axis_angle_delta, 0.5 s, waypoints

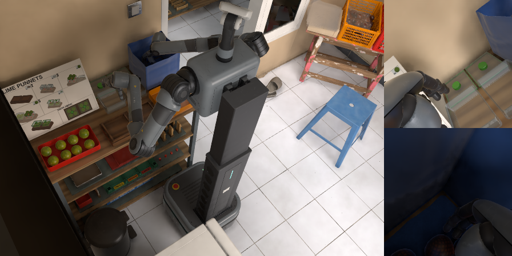R 619 16 47, -38 3 -93, 90 24 -36, 56, tips 17 10 124, 27 83 125, 6 83 125, -13 40 66. L 464 317 189, 0 -1 -100, -100 -2 0, 96, tips 17 13 122, 29 -106 123, 6 -107 125, -18 -107 121. Base. Camera -754 814 1726, 43 -37 -82, -57 -82 7

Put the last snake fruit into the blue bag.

right position: -3.2 -0.8 16.6; rotation: 0.19 -0.18 0.97 28.6; gripper: 6.4; thumb: 0.0 -0.4 0.0; index: 0.0 0.4 0.0; middle: 0.0 0.4 0.0; ring: 0.0 0.0 0.0
left position: 0.0 0.0 0.0; thumb: 0.0 0.0 0.0; index: 0.0 0.0 0.0; middle: 0.0 0.0 0.0; ring: 0.0 0.0 0.0
base: 0.0 0.0 0.0
